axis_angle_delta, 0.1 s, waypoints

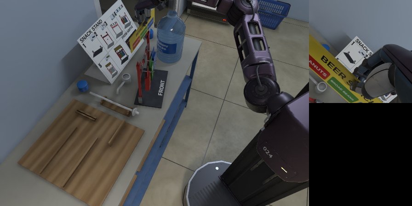R 194 -693 414, 6 -3 -100, 67 -74 6, 0, tips 13 31 104, 21 44 106, 7 42 105, -9 36 47, -19 35 42. Base. Camera 549 10 962, -29 -49 -82, -86 50 0

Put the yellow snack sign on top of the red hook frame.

position: 0.3 -0.1 -3.4; rotation: -0.01 -0.01 1.00 13.6; thumb: 0.1 1.4 -0.6; index: -0.1 -0.5 -0.2; middle: -0.3 -1.0 -0.6; ring: 0.1 -0.1 0.1; little: 0.0 0.0 0.0
base: 0.0 0.0 0.0
